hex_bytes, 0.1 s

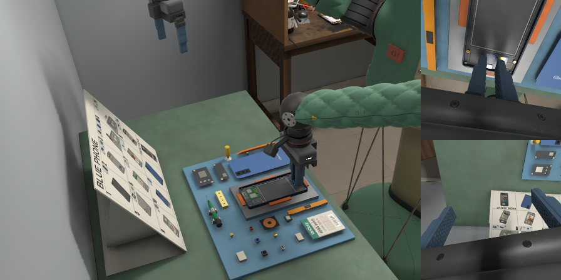R -154 486 1114, 0 100 0, 55 0 -84, 110. L 148 786 860, 0 100 0, -32 0 95, 13. Camera 829, -6 60 80, 99 10 0

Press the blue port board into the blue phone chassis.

800800800800800800000800801823800800800E09
